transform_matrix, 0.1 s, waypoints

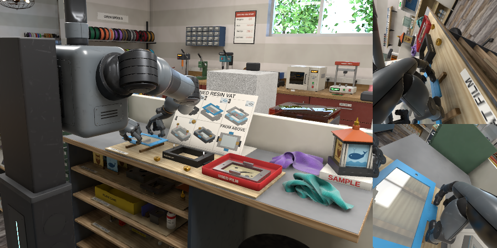R 577 198 45, -1 1 -100, 12 99 1, 19, tips 17 22 108, 26 72 109, 6 44 66, -13 42 60. L 434 193 47, 49 2 -87, -17 98 -8, 20, tips 17 -21 108, 26 -71 109, 6 -44 66, -13 -42 59. Base. Camera -472 -839 473, 75 61 -24, 63 -77 2
right matrix: -0.993 0.121 -0.007 0.577 0.121 0.993 0.006 0.198 0.007 0.005 -1.000 0.045; gripper: 0.019; thumb: 0.017 0.022 0.108; index: 0.026 0.072 0.109; middle: 0.006 0.044 0.066; ring: -0.013 0.042 0.060
left matrix: -0.852 -0.174 0.493 0.434 -0.190 0.982 0.018 0.193 -0.487 -0.078 -0.870 0.047; gripper: 0.020; thumb: 0.017 -0.021 0.108; index: 0.026 -0.071 0.109; middle: 0.006 -0.044 0.066; ring: -0.013 -0.042 0.059
base: 0.000 0.000 0.000

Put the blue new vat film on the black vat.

right matrix: -0.993 0.121 -0.012 0.578 0.121 0.993 0.012 0.175 0.013 0.011 -1.000 0.077; gripper: 0.004; thumb: 0.018 0.034 0.104; index: 0.025 0.062 0.105; middle: 0.006 0.044 0.065; ring: -0.013 0.043 0.058
left matrix: -0.857 -0.174 0.486 0.435 -0.189 0.982 0.018 0.170 -0.480 -0.077 -0.874 0.080; gripper: 0.005; thumb: 0.019 -0.035 0.104; index: 0.025 -0.059 0.104; middle: 0.006 -0.045 0.065; ring: -0.013 -0.043 0.057
base: 0.000 0.000 0.001
